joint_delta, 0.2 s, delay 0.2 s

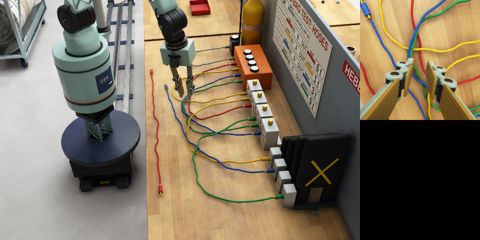R joints 11 30 117 12 30 -123, 699 -97 891, 7 9 -99, 98 19 9, 28. Torso joints 34. Base. Camera 1419 -1261 1895, -41 64 -65, 86 51 -4

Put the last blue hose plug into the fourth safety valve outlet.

R477468582508496390500 B500500500
